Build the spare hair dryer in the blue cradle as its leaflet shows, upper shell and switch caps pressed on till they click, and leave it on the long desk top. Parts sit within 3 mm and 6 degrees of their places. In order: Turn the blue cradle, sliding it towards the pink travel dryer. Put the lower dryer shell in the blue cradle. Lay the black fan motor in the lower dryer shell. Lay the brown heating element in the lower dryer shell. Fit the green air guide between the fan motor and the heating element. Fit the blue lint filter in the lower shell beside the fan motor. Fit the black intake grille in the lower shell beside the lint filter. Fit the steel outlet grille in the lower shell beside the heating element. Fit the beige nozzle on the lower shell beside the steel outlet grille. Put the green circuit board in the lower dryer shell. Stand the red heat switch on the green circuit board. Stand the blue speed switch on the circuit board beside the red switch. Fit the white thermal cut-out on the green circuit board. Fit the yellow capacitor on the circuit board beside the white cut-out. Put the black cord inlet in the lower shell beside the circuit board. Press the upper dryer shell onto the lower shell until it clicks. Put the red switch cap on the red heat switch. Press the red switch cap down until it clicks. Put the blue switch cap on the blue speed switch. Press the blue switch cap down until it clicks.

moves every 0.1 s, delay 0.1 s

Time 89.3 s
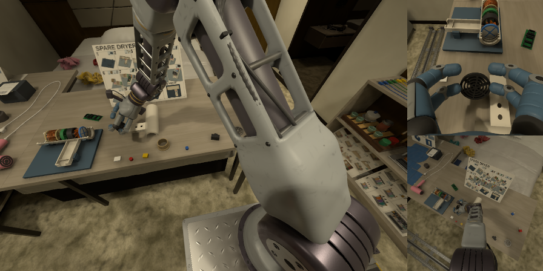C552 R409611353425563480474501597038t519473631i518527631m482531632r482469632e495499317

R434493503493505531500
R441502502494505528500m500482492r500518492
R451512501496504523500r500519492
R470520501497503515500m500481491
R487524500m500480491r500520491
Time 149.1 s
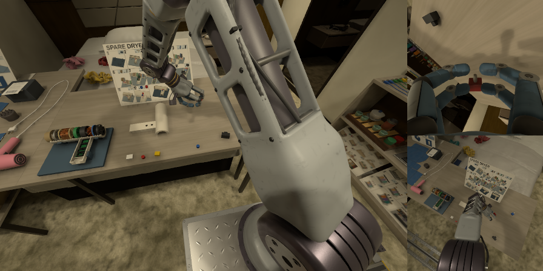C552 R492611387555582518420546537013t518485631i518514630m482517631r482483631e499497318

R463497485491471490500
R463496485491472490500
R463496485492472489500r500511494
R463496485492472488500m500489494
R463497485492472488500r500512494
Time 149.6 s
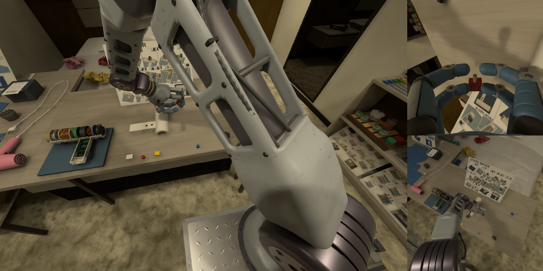C552 R473609380556575535423563487013t518485631i518514630m482517631r482483631e488497309

R462496485492472488500m500488494
R463496484493472487500
R463496485493472486500r500513493
R463496485494473485500m500487494
R463496485494473485500m500487493
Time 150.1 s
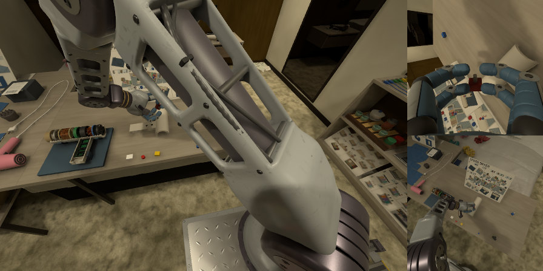C552 R451606371549568554463573442013t518485631i518514630m482517631r482483631e477499298

R462496485495473484500r500514493
R463496485495473484500m500486493r500514492
R463496484496473483500
R463496485496474483500m500486492r500515492
R462496485497474483500m500485492
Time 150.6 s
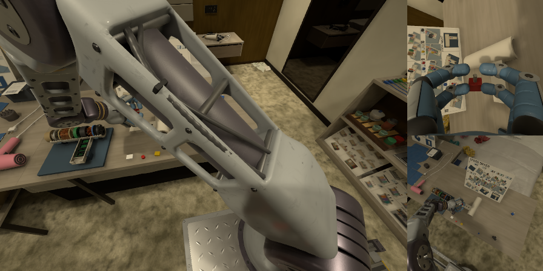C552 R431604364538560570517570431013t518485631i518514630m482517631r482483631e470502289

R462496485498474482500
R463496484499474482500r500516491
R463497485499475481500m500484491
R463496485500475481500
R462496485501475481500r500517491
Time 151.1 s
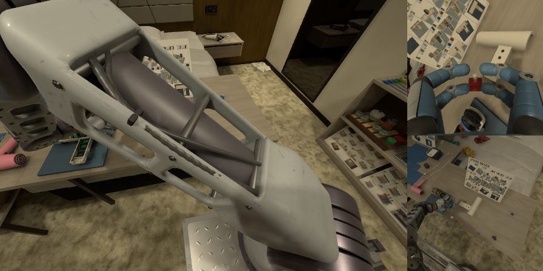C552 R413602357523554581563556445013t518485631i518514630m482517631r482483631e465505283

R462495485502475481500r500517490
R462496485502475480500m500483490
R463497485503475480500r500518490
R463498485505476480500m500482490
R463503485505477480500r500518489
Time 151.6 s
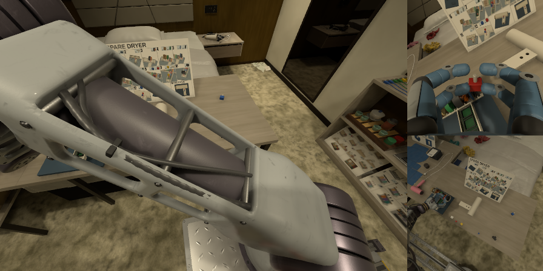C552 R391600348500545589596524488013t518485631i518514630m482517631r482483631e460509275

R467518487505480483500m500482489
R475533491505483487500m500481489r500519489
R486536494503490493500
R494528498501496497500
R499515500m500481488r500520488
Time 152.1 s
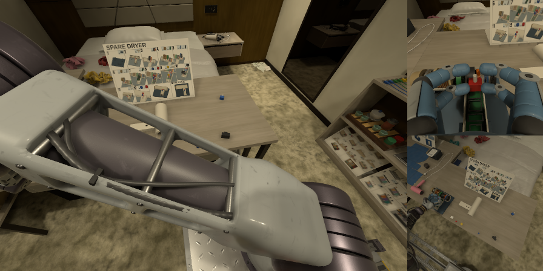C552 R377611343485540590599500516013t518485631i518514630m482517631r482483631e453520273

R500506500m500480488
hold
hold
Rm500479487r500521487
R501501501
R501505501502499501500
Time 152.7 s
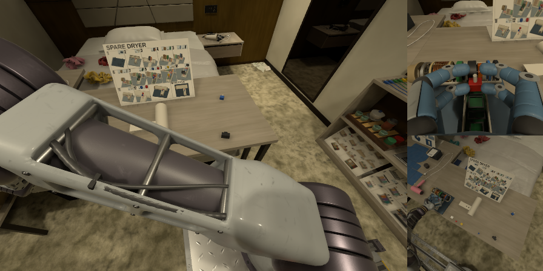C552 R377614343485540590599500516013t518485631i518514630m482517631r482483631e452521273

R500508501r500522486
R499507501500499500500m500478486
R499503502498500500500
R500502501
R500503500r500523485
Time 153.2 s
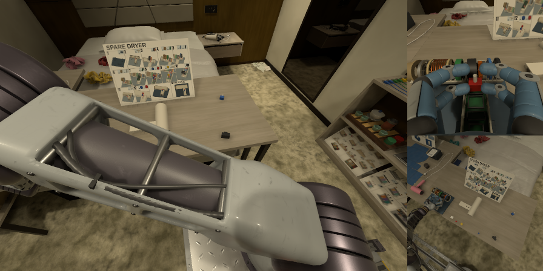C552 R377617344484540590599500517013t518485631i518514630m482517631r482483631e451523274

R500503500m500477485
R500502502
hold
R500501501m500476484r500524484
R500502498504500500500
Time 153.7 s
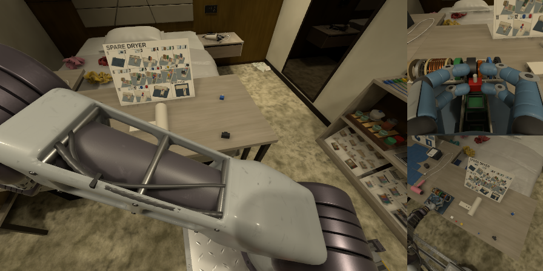C552 R377618344484540590599500517013t518485631i518514630m482517631r482483631e451524274

R500502497507500501500
R500503496509500501500
R501503497509500502500m500475483r500525483
R500503497506500501500
R500502498
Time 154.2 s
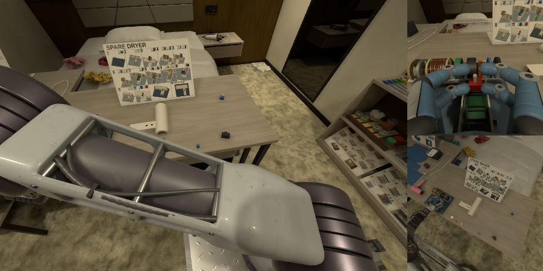C552 R377619343484528595599500517013t518485631i518514630m482517631r482483631e448529272

hold
Rm500474482r500526482
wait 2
Rt500498499i500503500m500500499r500500499
Rt500494500i500506500m500504499r500496499
Rt500491500i500509500m500508499r500492499
Rt500489500i500511500m500513499r500487499
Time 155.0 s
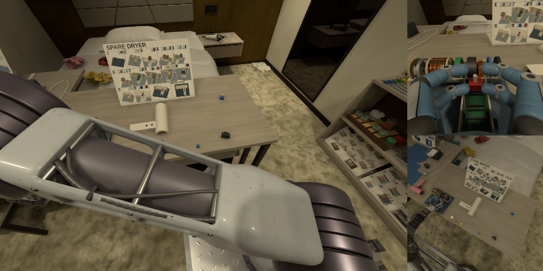C552 R377619343484528595599500517020t518482631i518518630m482518630r482482630e448529272

Rt500489500i500512500m500512500r500488500
Rt500489503i500512503m500511503r500489503
Rt500489508i500511508m500509508r500491508
Rt500490511i500508510m500507510r500489512
Rt500489513i500511513m500511513r500492512
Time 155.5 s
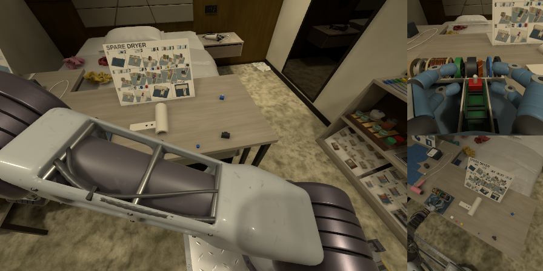C552 R377619343484528595599500517055t518464636i518535636m482535635r482465635e448529272

Rt500489509i500510509m500510509r500494508
Rt500489504i500512505m500511505r500489505
Rt500489501i500512502m500511502r500487503
Rt500489500i500512501m500512501r500486501
Rt500489500i500512500m500513500r500487500
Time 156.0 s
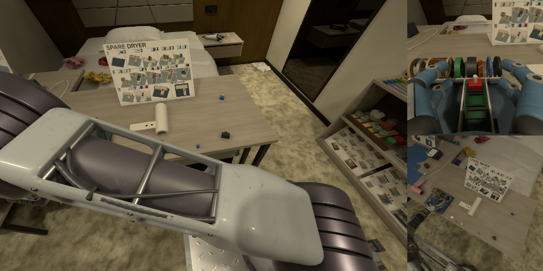C552 R377619343484528595599500517089t518447647i518552647m482552647r482448647e448529272

Rt500489500i500512500m500512500r500488500
Rt500489500i500512500m500512500r500488500
Rt500489500i500512500m500512500r500489500
Ri500509500m500509500r500492500
Rt501496500
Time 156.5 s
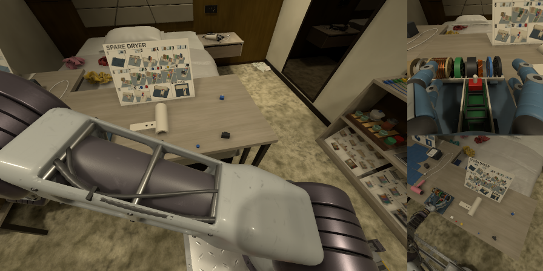C552 R377619343484528595599500517126t518429647i518571647m482571647r482429647e448529272

Rt501498500i500501500r500498500
R500499500t500503500i500498500m500498500r500501500
R501491501500501501500t500509500i500495500m500495500r500505500
R503481502499502503500t500511500i500492500m500492500r500508500
R510479506498507509500t500510499i500490499m500490499r500510499
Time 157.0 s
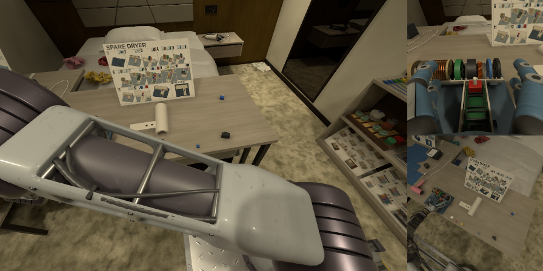C552 R378615343484528595599502516118t518435647i518569647m482569647r482431647e449527272

R517484511496513515500t500507499i500490499m500489499r500510499
R522491514496518520500t500505500i500490500m500489500r500511500
R524494516496520522500t500504500i500490500m500490500r500511500
R526498517496521523500t500504500i500489500m500489500r500511500
R526498517497522524500t500506500i500489500m500489500r500511500
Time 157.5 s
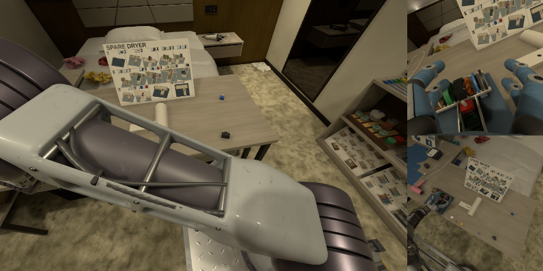C552 R389611350503532595592536485093t518444647i518553647m482553646r482448647e452522276

R526499517498522524500t500507500i500489497m500488496r500511496
R526499517499522523500t500508500i500488492m500488491r500512491
R526498517500522523500t500508500i500488488m500488487r500512487
R526498517501522523500t500508497i500489487m500490488r500511488
R526498517502523522500t500508493i500490491m500490492r500510492
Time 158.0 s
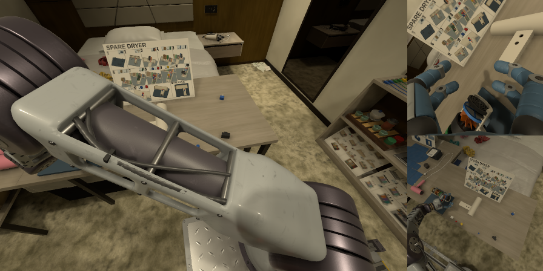C552 R404610359524540589556569454062t518456646i518534635m482533634r482467634e455520283

R526498517503523522500t500509489i500490495m500491496r500509496
R526498517504523522500t500509487i500497499m500497499r500503499
R526498518504523521500t500510491i500497500m500497500r500503500
R526499518504523521500t500509495i500497500m500498500r500502500
R526498517505524521500t500508498
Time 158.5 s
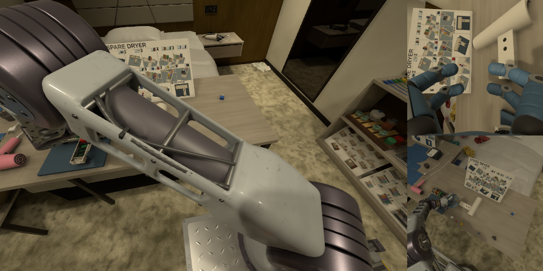C552 R416609367541547579509584446041t518469632i518527631m482526631r482474631e458519289

R526498517506524520500t500496503i500497499m500497499r500503499
R526498518507524519500t500503500i500499500m500499500r500501500
R527498518508525519500
R527498517508525519500
R526498517508525518500t500502499
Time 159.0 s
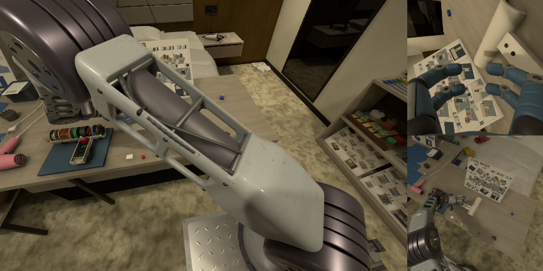C552 R432609376555556562453582468032t518476631i518524631m482524631r482476631e464517300

R526498517508525517500
R526499518509526516500
R527498518509526516500
R527498518510526516500
R527497517510526515500
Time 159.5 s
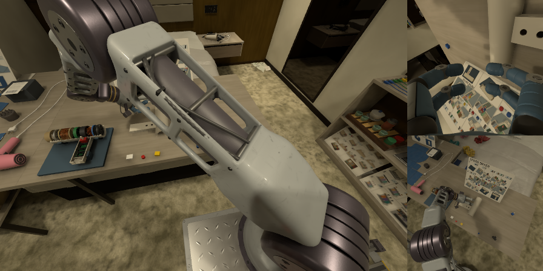C552 R446608385561565545424564510032t518476631i518524631m482524631r482476631e472515310

R527499517510526514500
R527498517510527514500
R527498518510527513500
R527498518510528512500
R527498517510528512500
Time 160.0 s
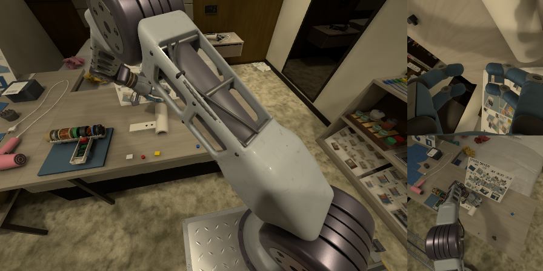C552 R459607393562573528426542553032t518476631i518524631m482524631r482476631e478514317

R527498517510528511500
R527498518510528510500
R527499518510528510500
R528498517510529510500
R528498517510529509500
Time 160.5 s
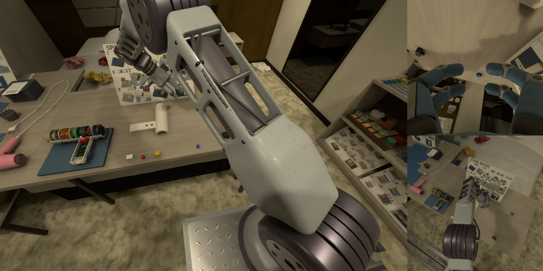C552 R473606402557581511458517589032t518476631i518524631m482524631r482476631e488514326

R528498518510529508500
R527498517509529508500
R528498517509530508500
R528499517508530507500
R528498518508530506500
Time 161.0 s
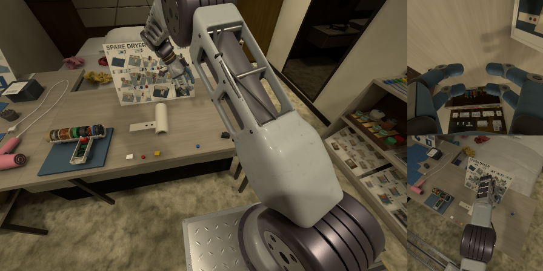C552 R489606411545589496515497599032t518476631i518524631m482524631r482476631e502515336

R528499518508530506500
R528498517508530506500
R528499517507530506500
R528499517506531506500
R528498517506531505500
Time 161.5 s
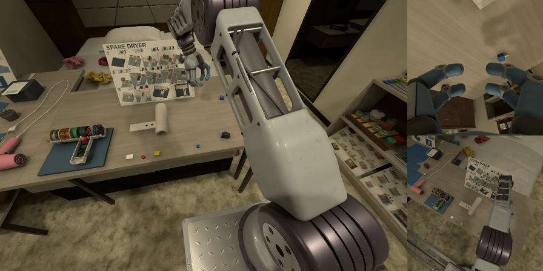C552 R503605420530594486566489574032t518476631i518524631m482524631r482476631e514518343

R528498517505531505500
R528499517505531505500
R529502517504531505500
R529504517504531504500
R529515517503531504500
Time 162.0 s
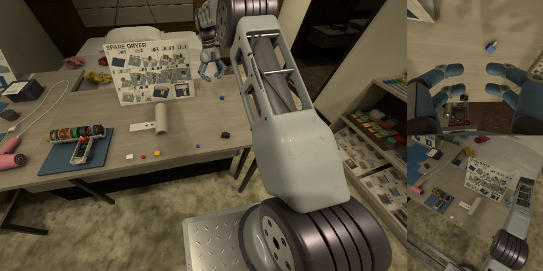C552 R517605429513597482596492526032t518476631i518524631m482524631r482476631e527523349

R529526517503531505500
R527538516502529505500
R524543514502525504500
R517539510501518502500
R511529506501512502500
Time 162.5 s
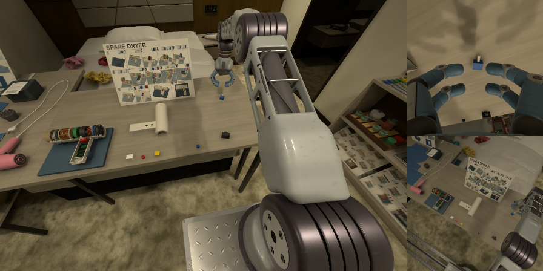C552 R530623436497598482598499479032t518476631i518524631m482524631r482476631e538537356

R505516503501506501500
R502506501
hold
hold
R500503498500500500500
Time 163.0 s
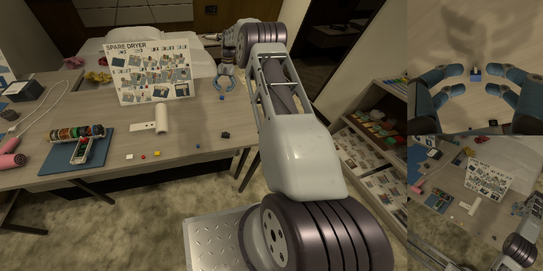C552 R531628437496598483596500473032t518476631i518524631m482524631r482476631e539539357

R500506497500501500500
R500509497
R500511497500501500500
R500512498
R500511499
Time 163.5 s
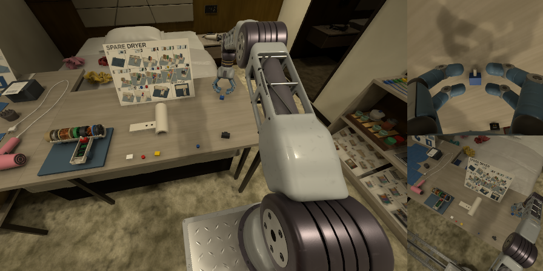C552 R531632436495598483596500472032t518476631i518524631m482524631r482476631e539539357

R500509500
R500508500t500501500i500498500m500498500r500502500
R500505500t500505500i500495500m500495500r500505500
R500504500t500508500i500491500m500492500r500509500
Rt500509500i500495500m500495500r500505500
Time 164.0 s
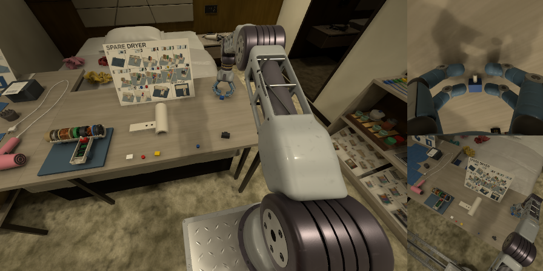C552 R531636436495598483596500472023t518481631i518520631m482520631r482480631e539541357

Rt500502500i500495500m500495500r500505500
Rt500501500i500496500m500499500r500501500
Rt500501500m500500499
Rt500503500m500501500
Rt500500499i500498499m500497499r500504499
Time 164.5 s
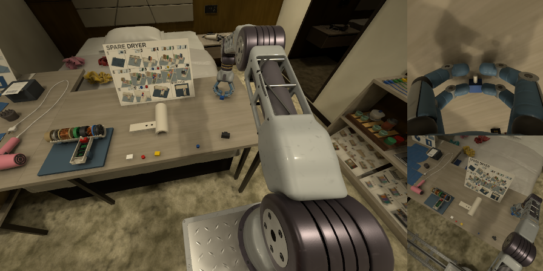C552 R531636436495598483596500472012t518486631i518513631m482518630r482483631e539541357

Rt500501498i500495497m500494498r500506497
Rt500500498i500496497r500506497
Rt500502499i500495498m500492497r500507497
Rm500491497r500508497
Rt500502499i500497499m500490496r500509496
Rt500502499i500497499r500510496
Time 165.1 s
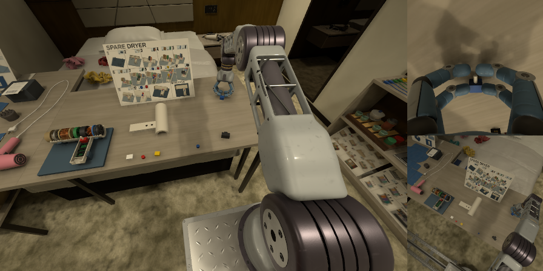C552 R531636436495598483596500472004t518487629i518507628m482517631r482483631e539541357

R499500500m500489495r500510495
R499494500i500501500m500491496r500508496
R499486499500499500500t500498501i500506502m500495498r500505498
R497474496500496499500t500497502i500509503m500497499r500502499
R493467492500490499500m500497500
